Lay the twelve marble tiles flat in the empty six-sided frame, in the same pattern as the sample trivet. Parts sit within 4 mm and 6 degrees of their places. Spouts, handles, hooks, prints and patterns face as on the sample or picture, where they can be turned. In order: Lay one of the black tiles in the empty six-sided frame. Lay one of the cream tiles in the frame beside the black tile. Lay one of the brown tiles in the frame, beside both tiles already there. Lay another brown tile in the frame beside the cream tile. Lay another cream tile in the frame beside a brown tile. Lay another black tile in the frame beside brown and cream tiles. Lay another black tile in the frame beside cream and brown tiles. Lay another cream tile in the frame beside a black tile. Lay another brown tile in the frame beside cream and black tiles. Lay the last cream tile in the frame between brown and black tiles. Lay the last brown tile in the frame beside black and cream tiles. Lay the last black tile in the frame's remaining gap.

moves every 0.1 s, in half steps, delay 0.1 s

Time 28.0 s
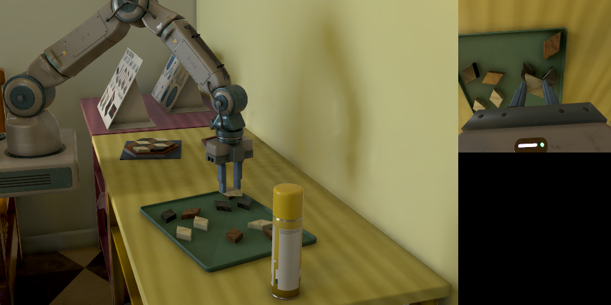C517 R499634605500600500581500559032e438519638

R498500614502464500500
R497500616502464500500
R498500614500464500500
R497500616500464500500
R498498614500464500500
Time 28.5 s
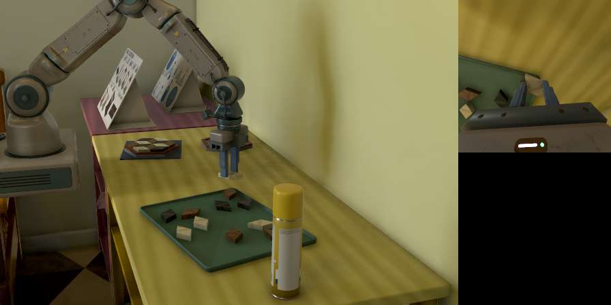C517 R499634635500600500557500582032e435516651

R498498614500464500500
R498498614500462500500
R497500616500462500500
R497500616500464500500
R498500614500464500500
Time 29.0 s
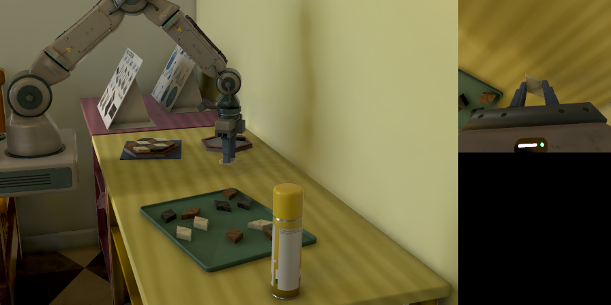C517 R499634665500600500527500596032e432517663

R498500614502464500500
R498500614502464500500
R498498614500464498500
R496498613500464498500
R496500615500464500500
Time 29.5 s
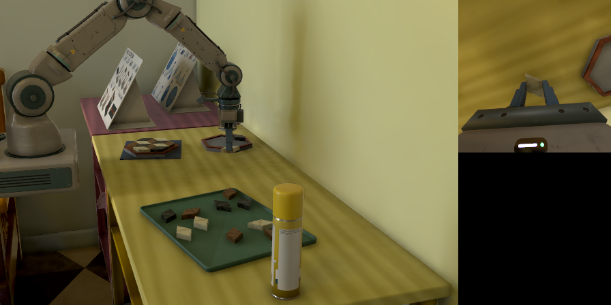C517 R498634698500600500491500600032e432522675

R498500614500464500500
R497500616500464500500
R498500614500464498500
R498502614502464498500
R498502612502464500500
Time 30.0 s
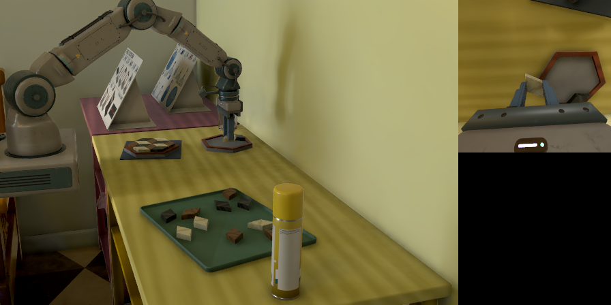C517 R498634725500600500462500592032e432533687

R498504602500464500500
R499508587500464500500
R499512569500468500500
R500514551500474498500
R500514533502484498500
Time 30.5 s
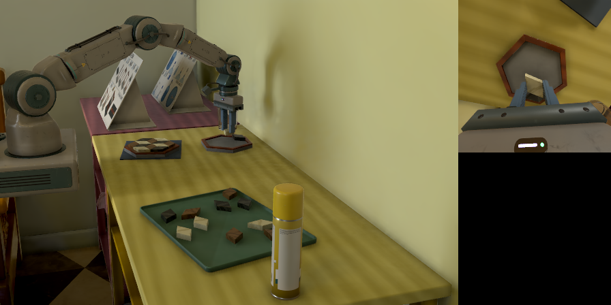C517 R498637750500600500434500575032e434548697

R499512516502490500500
hold
R500502500
hold
hold
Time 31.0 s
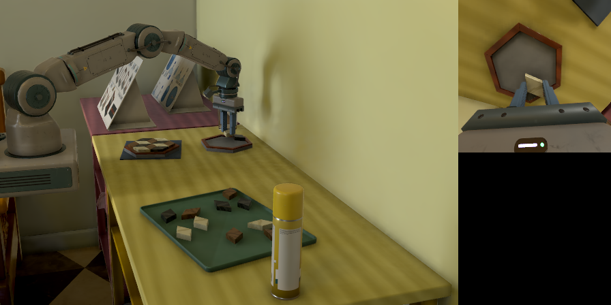C517 R497639752500600500431500572032e434551698

hold
R500502498498500500500
R500506498
R500510500
R500510500
R500510500
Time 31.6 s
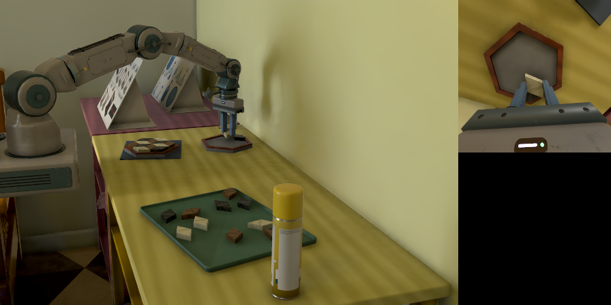C517 R498641752500600500431500572032e434552698

R502512498
R502512500
R500510500500500500510
R500506500500500500506
hold
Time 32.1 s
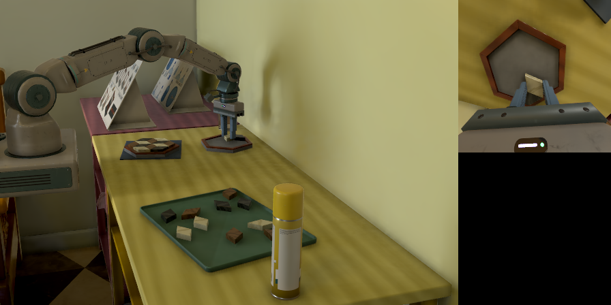C517 R498643752500600500431500572038e435554698

hold
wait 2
R498488498500498500500
R497474493500496500507
R496464469500492500500
R493464442500490500500
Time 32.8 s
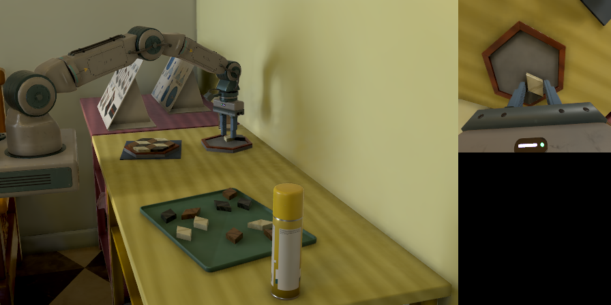C517 R497640751500600500429500570045e434549697

R491472413500490500500
R486482395500490500500
R486490387500488500500
R486494385500488500500
R484498385500490502500
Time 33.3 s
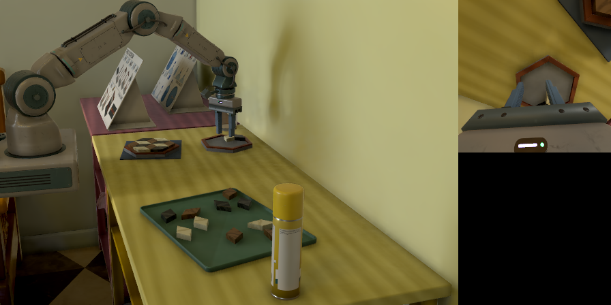C517 R494635726500600500422500563045e432528681

R484500385500490502500
R486500387498488500500
R486500387498488500500e490460445
R486500387500490500500e490464445
R486500385500490500500e494468440
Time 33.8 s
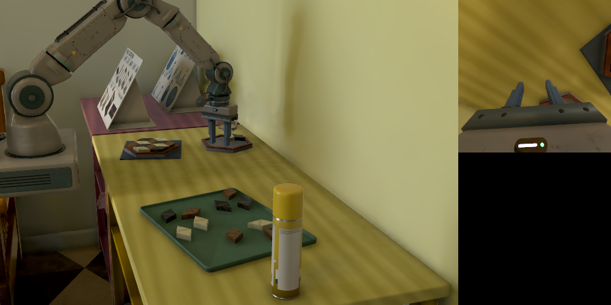C517 R490635696500600500416500555045e431516665

R486500385500490500500
R486500385500490500500
R486500387498488500500
R486498387498488502500
R486500385500490502500
